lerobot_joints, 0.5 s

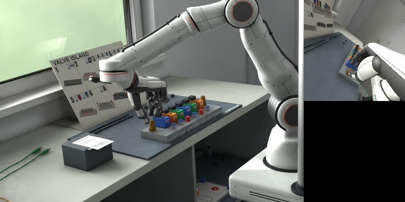R joints -40 19 98 -82 120 93, 511 147 98, 4 -27 -96, 6 -96 27, 23, tips 22 44 177, 34 89 178, 9 89 178, -14 57 94, -30 56 85. Torso joints 403. Base. Camera -564 1422 656, 61 -74 -29, -78 -62 -8
{"j1.pos": -39.7, "j2.pos": 18.7, "j3.pos": 98.4, "j4.pos": -82.3, "j5.pos": 120.4, "j6.pos": 93.2, "grip.pos": 17, "thumb_x.pos": 21.6, "thumb_y.pos": 44.0, "thumb_z.pos": 177.0, "index_x.pos": 33.5, "index_y.pos": 88.8, "index_z.pos": 178.1, "middle_x.pos": 8.6, "middle_y.pos": 88.6, "middle_z.pos": 177.7, "ring_x.pos": -13.8, "ring_y.pos": 57.3, "ring_z.pos": 94.1, "little_x.pos": -30.3, "little_y.pos": 55.6, "little_z.pos": 84.9, "t1.pos": 402.8, "forward.pos": 0.0, "left.pos": 0.0, "turn_left.pos": 0.0}

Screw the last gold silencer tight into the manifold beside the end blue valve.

{"j1.pos": -39.8, "j2.pos": -3.7, "j3.pos": 123.1, "j4.pos": -76.0, "j5.pos": 73.2, "j6.pos": 69.8, "grip.pos": 17, "thumb_x.pos": 21.5, "thumb_y.pos": 44.1, "thumb_z.pos": 177.0, "index_x.pos": 33.5, "index_y.pos": 88.8, "index_z.pos": 178.1, "middle_x.pos": 8.6, "middle_y.pos": 88.6, "middle_z.pos": 177.8, "ring_x.pos": -13.8, "ring_y.pos": 57.3, "ring_z.pos": 94.1, "little_x.pos": -30.0, "little_y.pos": 55.6, "little_z.pos": 85.0, "t1.pos": 402.7, "forward.pos": 0.0, "left.pos": 0.0, "turn_left.pos": 0.0}
